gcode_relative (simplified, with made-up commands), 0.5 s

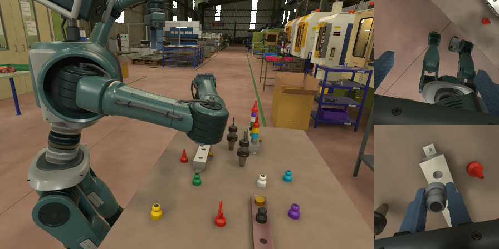R 421 -102 105, 0 -1 -100, -78 62 0, 26. L 314 159 416, 0 0 -100, 0 -100 0, 110. Base. Camera 108 -860 457, 30 89 -34, 95 -31 2

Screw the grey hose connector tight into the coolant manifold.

T1 G91 G1 X-2.2 Y0.2 Z-15.4 A0.1 B-0.1 C1.2 S20.1
T2 G91 G1 X-0.3 Y0.4 Z0.2
